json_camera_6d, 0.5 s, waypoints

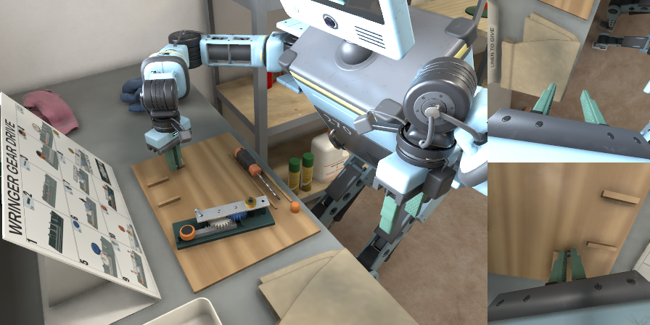R -182 4 1005, 4 77 63, -60 52 -60, 10. L 238 81 577, 4 77 64, 83 -38 41, 48. Base. Camera 1466, -4 -77 -64
{"right": {"position": [-0.182, 0.004, 1.005], "rotation": [0.797, 0.357, -0.488, -0.603, 0.524, -0.601], "gripper": 0.010}, "left": {"position": [0.238, 0.081, 0.577], "rotation": [-0.559, -0.512, 0.653, 0.828, -0.384, 0.407], "gripper": 0.048}, "base": [0.000, 0.000, 0.000]}

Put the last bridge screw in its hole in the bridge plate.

{"right": {"position": [-0.117, 0.007, 0.943], "rotation": [0.981, 0.089, -0.170, -0.188, 0.628, -0.755], "gripper": 0.007}, "left": {"position": [0.239, 0.081, 0.578], "rotation": [-0.558, -0.512, 0.653, 0.828, -0.384, 0.407], "gripper": 0.048}, "base": [0.000, 0.000, 0.000]}
